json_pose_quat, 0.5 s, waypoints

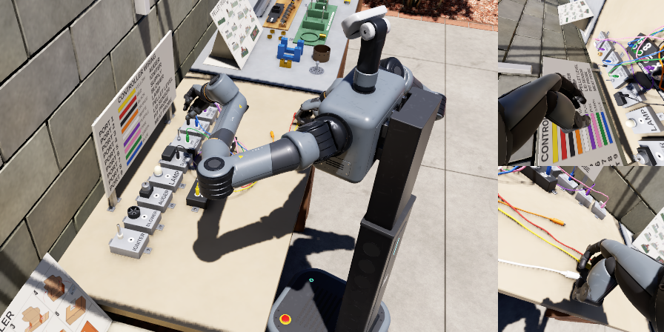R 366 -370 16, 2 1 -100, 99 15 2, 10, tips 17 28 107, 26 64 109, 6 44 75, -13 40 67. L 569 148 303, 50 36 -79, -59 81 0, 25, tips 17 -26 124, 25 -68 125, 6 -68 125, -13 -40 67. Base. Camera -343 1288 1361, 38 -64 -66, -85 -53 3
{"right": {"position": [0.366, -0.370, 0.016], "rotation": [0.002, 0.653, 0.758, 0.010], "gripper": 0.010, "thumb": [0.017, 0.028, 0.107], "index": [0.026, 0.064, 0.109], "middle": [0.006, 0.044, 0.075], "ring": [-0.013, 0.040, 0.067]}, "left": {"position": [0.569, 0.148, 0.303], "rotation": [0.311, -0.292, 0.899, 0.102], "gripper": 0.025, "thumb": [0.017, -0.026, 0.124], "index": [0.025, -0.068, 0.125], "middle": [0.006, -0.068, 0.125], "ring": [-0.013, -0.040, 0.067]}, "base": [0.000, 0.000, 0.000]}

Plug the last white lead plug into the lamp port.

{"right": {"position": [0.364, -0.367, -0.003], "gripper": 0.008, "thumb": [0.018, 0.028, 0.107]}, "left": {"position": [0.569, 0.148, 0.302], "rotation": [0.307, -0.292, 0.900, 0.101], "gripper": 0.024, "middle": [0.006, -0.067, 0.124], "ring": [-0.013, -0.040, 0.066]}, "base": [0.000, 0.000, -0.001]}
